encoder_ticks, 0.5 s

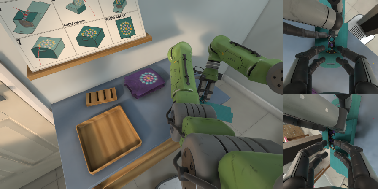R joints 5 11 49 22 83 -149 98, 452 -140 866, -48 39 -79, 61 -49 -62, 15, tips 18 -15 146, 18 16 146, -18 16 147, -18 -15 146. L joints -24 24 14 58 64 -125 32, 491 -79 858, -22 -27 -94, -78 63 0, 30, tips 19 23 147, 18 -23 147, -18 -23 147, -18 23 146. Torso joints 779. Base. Camera 159 273 1399, 60 -19 -77, -32 -95 -2
2100,2170,2602,2304,2992,356,3162,15,18,-15,146,18,16,146,-18,16,147,-18,-15,146,1772,2322,2206,2705,2772,626,2411,30,19,23,147,18,-23,147,-18,-23,147,-18,23,146,779,0,0,2048

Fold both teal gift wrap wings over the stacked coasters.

2112,2149,2642,2297,2998,336,3168,15,18,-16,146,18,15,146,-18,16,147,-18,-16,146,1771,2337,2186,2689,2749,662,2384,30,19,23,146,18,-22,147,-18,-22,147,-18,23,146,779,0,0,2048
